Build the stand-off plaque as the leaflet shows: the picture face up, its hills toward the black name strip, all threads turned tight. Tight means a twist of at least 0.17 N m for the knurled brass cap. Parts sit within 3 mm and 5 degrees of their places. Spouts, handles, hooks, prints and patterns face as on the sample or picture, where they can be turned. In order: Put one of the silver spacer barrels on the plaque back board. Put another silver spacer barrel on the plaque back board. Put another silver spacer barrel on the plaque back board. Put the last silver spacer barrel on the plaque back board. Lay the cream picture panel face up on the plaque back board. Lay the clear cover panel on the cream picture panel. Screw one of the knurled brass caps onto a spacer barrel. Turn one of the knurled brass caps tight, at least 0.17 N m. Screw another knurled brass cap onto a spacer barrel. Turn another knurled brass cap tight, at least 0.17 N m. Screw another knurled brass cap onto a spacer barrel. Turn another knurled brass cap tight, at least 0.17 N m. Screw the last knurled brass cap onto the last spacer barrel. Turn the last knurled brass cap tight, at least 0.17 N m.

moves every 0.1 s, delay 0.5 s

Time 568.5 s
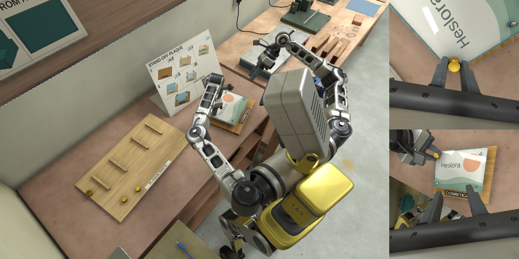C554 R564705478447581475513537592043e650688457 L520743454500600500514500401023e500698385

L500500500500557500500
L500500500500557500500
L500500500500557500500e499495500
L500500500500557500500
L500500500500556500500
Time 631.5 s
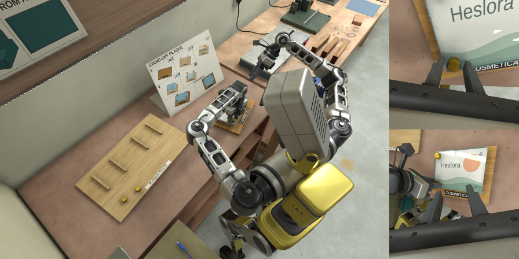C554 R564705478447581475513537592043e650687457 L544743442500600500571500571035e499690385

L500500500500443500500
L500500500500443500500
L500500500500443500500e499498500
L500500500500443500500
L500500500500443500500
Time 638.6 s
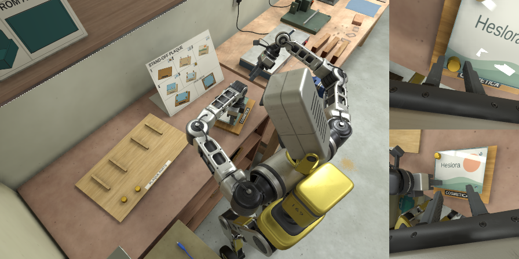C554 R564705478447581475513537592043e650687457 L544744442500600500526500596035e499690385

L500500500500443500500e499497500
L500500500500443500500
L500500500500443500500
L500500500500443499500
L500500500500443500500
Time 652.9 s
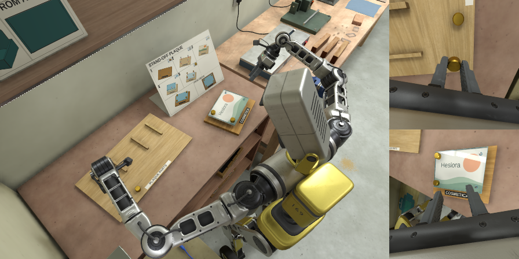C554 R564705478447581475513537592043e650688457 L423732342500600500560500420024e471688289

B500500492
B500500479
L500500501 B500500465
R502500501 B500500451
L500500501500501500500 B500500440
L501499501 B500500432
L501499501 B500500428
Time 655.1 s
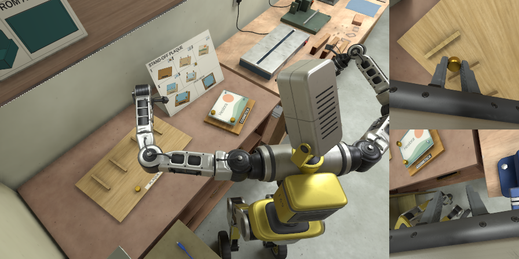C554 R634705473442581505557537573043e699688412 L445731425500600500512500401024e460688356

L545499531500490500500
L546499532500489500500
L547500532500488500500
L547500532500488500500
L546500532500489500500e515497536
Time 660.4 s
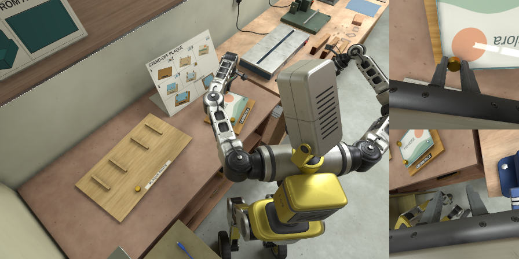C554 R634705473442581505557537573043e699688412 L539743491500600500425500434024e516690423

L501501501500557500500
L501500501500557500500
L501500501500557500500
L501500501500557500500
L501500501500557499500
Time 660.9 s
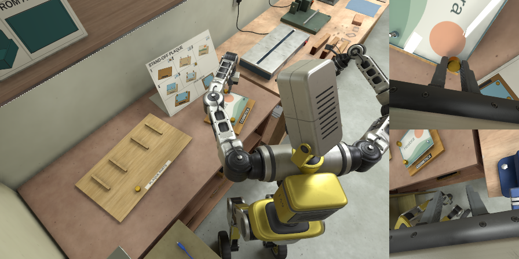C554 R634705473442581505557537573043e699688412 L539743491500600500402500522024e516690423

L501500501500557499500e499498500
L501500501500557500500
L501500501500557500500
L501500500500557499500
L501500500500557499500
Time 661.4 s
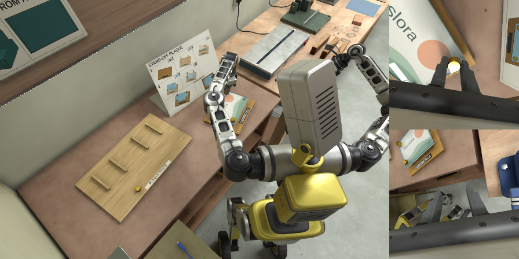C554 R634705473442581505557537573043e699688412 L538743491499600500480500598024e516690423

L501500500500557500500e498498499
L501500500501555500500
L501500500500546500500
L501500500500534500500
L501500500500518500500
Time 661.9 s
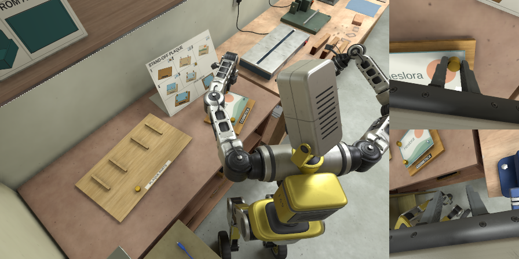C554 R634705473442581505557537573043e699688412 L539743491500600500575500567024e516690423

hold
hold
L500500500500485499511
L500500500500469499500
L500500500500456500500
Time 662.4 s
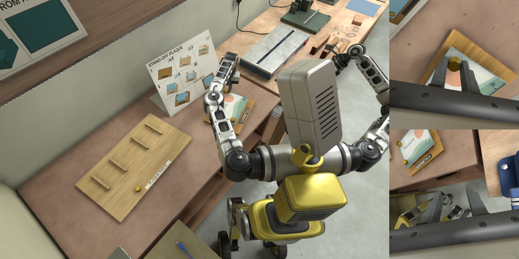C554 R634705473442581505557537573043e699688412 L539743491499600500599501485024e516690423

L500500500500448500500
L500501500500444500500
L499501500500443500500
L500500500500443500500
L500500500500443500500
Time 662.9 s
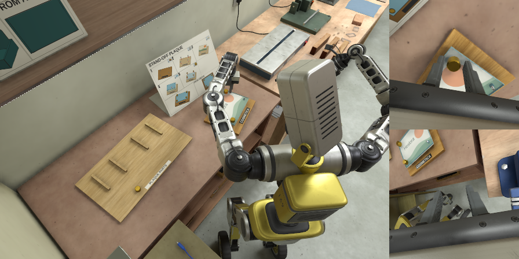C554 R634705473442581505557537573043e699688412 L539743491500600500600500501035e516690423

L500500500500443500500
L500500500500443500500
L500500500500443500500
L500500500500443500500
L500500500500443500500e499488501
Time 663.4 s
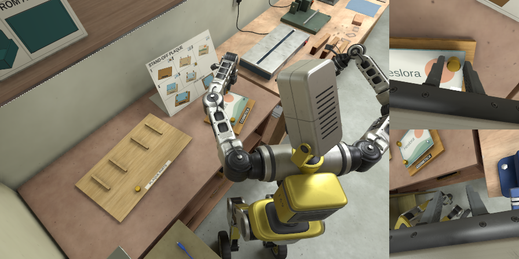C554 R634705473442581505557537573043e699688412 L539743492500600500553500585035e516691423

L500500500500443500500
L498499500500442500500
L500500500500443499500
L500500500500443500500e500499500
L500500500500443500500
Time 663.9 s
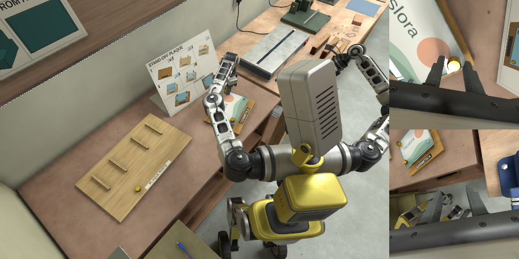C554 R634705473442581505557537573043e699688412 L539743492500600500453500588035e516693423

L500500500500443500500
L500500500500443500500
L500500500500443500500e499498500
L500500500500443500500
L500500500501443500500
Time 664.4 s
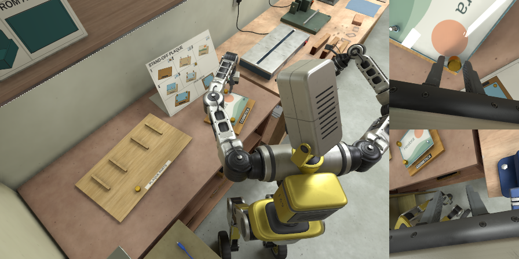C554 R634705473442581505557537573043e699688412 L539743492500600500401500514035e516690423

L500500500501443500500
L500500500500443500500
L500500500500443500500e501498501
L500501500500444500500
L500500500500445500500
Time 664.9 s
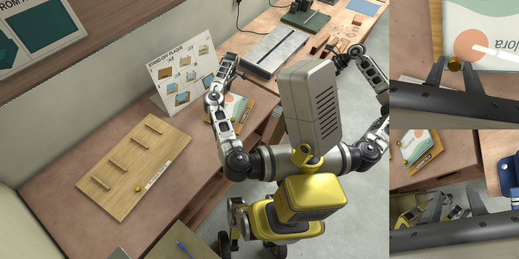C554 R634706473442581505557537573043e699688412 L539743492500600500447500415035e516690423

L500500500500455500500
L500500500500467500500
L500500500500482500500
L500500500
hold
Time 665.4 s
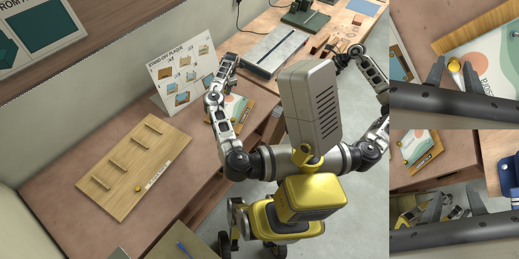C554 R634705473442581505557537573043e699688412 L539743492500600500547500412035e516690423

L500500500500500500500
hold
L500500500500502500487
L500500500500515500500
L500500500500530500500
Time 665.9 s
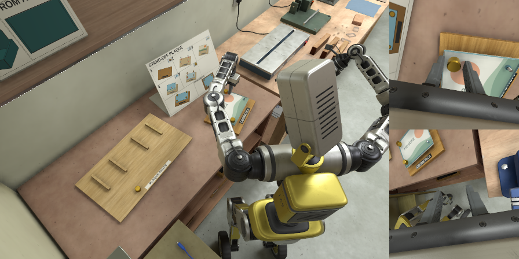C554 R634705473442581505557537573043e699688412 L539743492500600500584500446035e517691423

L500500500500543500500e499497500
L500500500500552500500
L500500500500556500500
L500500500500557500500
L500500500500557500500
L500500501500557500500e500497500
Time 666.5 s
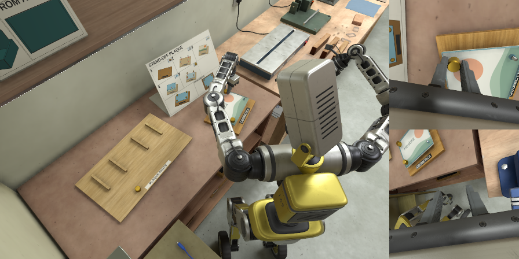C554 R634705473442581505557537573043e699688412 L539743492500600500565500424024e517691423

L500500501500557500500
L500500501500557500500
L500500501500557500500
L500500501500557500500
L500500501500557500500
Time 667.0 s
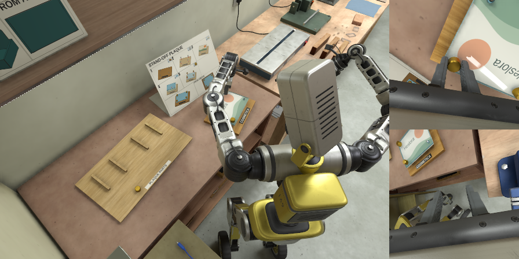C554 R634705473442581505557537573043e699688412 L539743491500600500478500402024e516691423

L500500501500557500500e501497501
L500500502500557500500
L501500502500557500500
L501500502501557500500
L501500501501557500500
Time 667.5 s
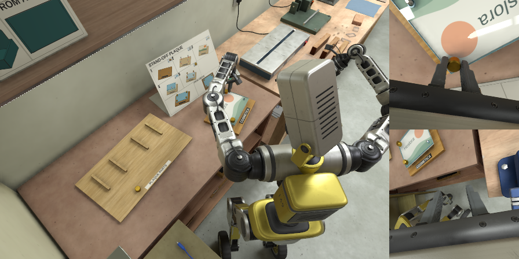C554 R634705473442581505557537573043e699688412 L539743491500600500405500470024e516690423

L501500501500557500500e500497500
L501500501500557500500
L501500501500557500500
L501500501500558500500
L501500501500557500500
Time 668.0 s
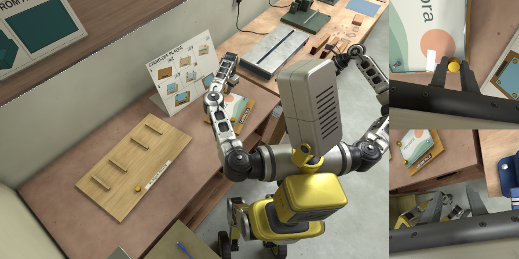C554 R634705473442581505557537573043e699688412 L538743491500600500433500575024e516690423

L501500500500557499500
L501500500500557500500e499497501
L501500500500557500500
L501500500500557500500
L501500500499555500500
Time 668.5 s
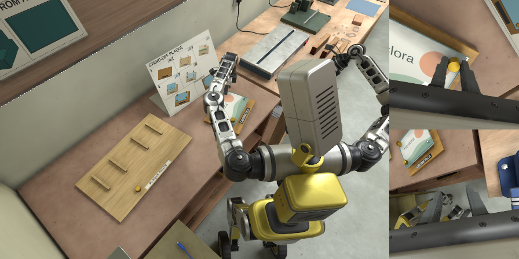C554 R634705473442581505557537573043e699688412 L538743491499600500532500595024e516690423

L501500500500546500500
L501500500500533500500
L500500500500518500500
hold
hold
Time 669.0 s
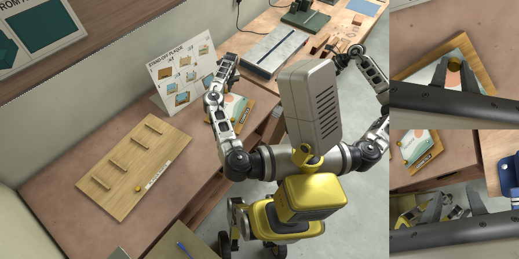C554 R634705473442581505557537573043e699688412 L539743492500600500595500531024e516690423

hold
L500500500500485500511
L500500500500468500500e499497500
L500500500500455500500
L500499500500447500500
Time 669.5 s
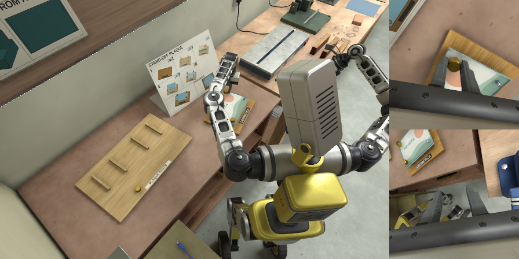C554 R634705473442581505557537573043e699688412 L539743492500600500598500480024e516690423

L500500500500444500500
L500500500500443500500
L500500500500443500500e499498500
L500500500500443500500
L499500500500443500500
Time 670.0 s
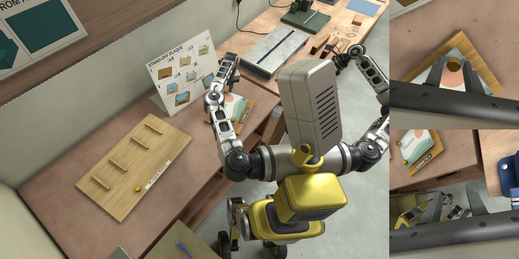C554 R634706473442581505557537573043e699688412 L539743492500600500596500529035e516689423

L500500500500443500500
L500500500500443500500
L500500500500443500500e499498500
L500500500500443500500
L500500500500443500500
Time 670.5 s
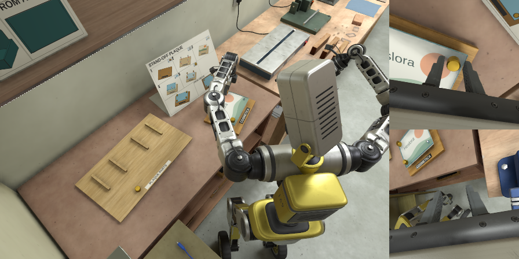C554 R634705473442581505557537573043e699688412 L539743492500600500533500594035e516689423

L500500499500443500500
L500500500500443500500
L500500500500443500500e500497501
L500501500500443500500
L500500500500443500500
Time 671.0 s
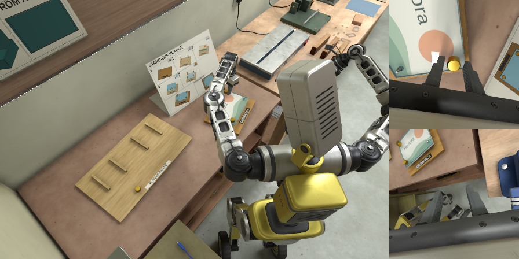C554 R634705473442581505557537573043e699688412 L539743492500600500427500568035e516690423

L500500500500443500500
L500500500500443500500
L500500500500443500500
L500500500500443500500e499497500
L500500500500443500500
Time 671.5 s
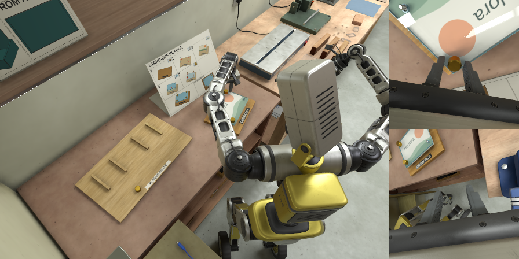C554 R634705473442581505557537573043e699688412 L539743492500600500404500471035e516690423

L500500500500443500500
L500500500500443500500
L500500500500443500500
L500500500501445500500
L500500500500455500500e499498500
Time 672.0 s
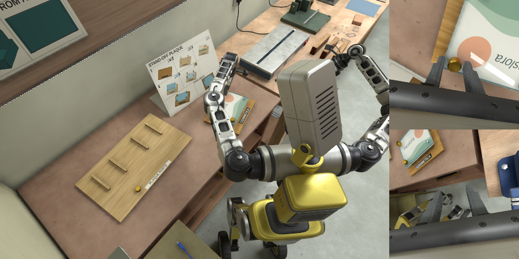C554 R634706473442581505557537573043e699688412 L539743492500600500467500406035e517690423

L500500500500467500500
L501500500500482500500
L500500500
hold
hold
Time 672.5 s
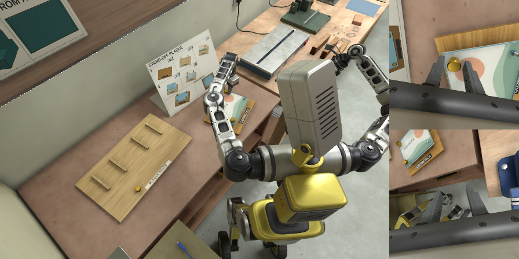C554 R634705473442581505557537573043e699688412 L539743492500600500571500429035e516691423

L500500500500516500487
L500500500500532500500
L500500500500545500500
L500500500500552500500
L500500500500556500500e500498500
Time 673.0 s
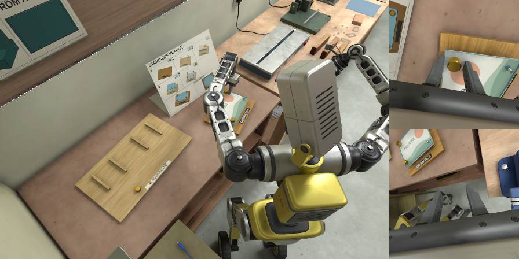C554 R634705473442581505557537573043e699688412 L539743492500600500585500447035e516690423

L500500500500557500500
L500500500500557500500
L500500501500557500500
L500500501500557500500
L500500501500557500500e500497500
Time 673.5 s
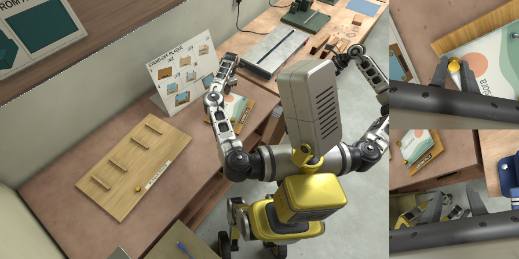C554 R634705473442581505557537573043e699688412 L539743491500600500540500408024e516691423

L500500501500557500500
L500500501500557500500
L500500501500557500500
L500500501500557500500
L501500501500557500500e500497500
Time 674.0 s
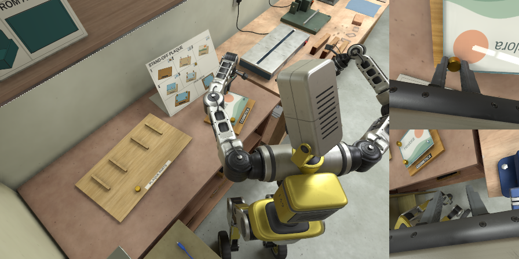C554 R634705473442581505557537573043e699688412 L539743491500600500433500426024e516691423

L501500501500557500500
L501500501500557499500
L501500501500557499500
L501500501500557500500
L501500501500557500500e500497500
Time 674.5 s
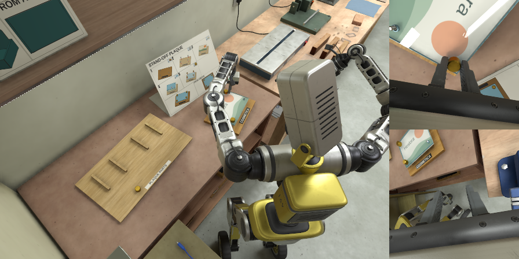C554 R634705473442581505557537573043e699688412 L539743491500600499402500521024e516690423

L501500501500557499500
L501500501500557499500
L501500501500557500500
L501500500500558500500
L501500500500558500500
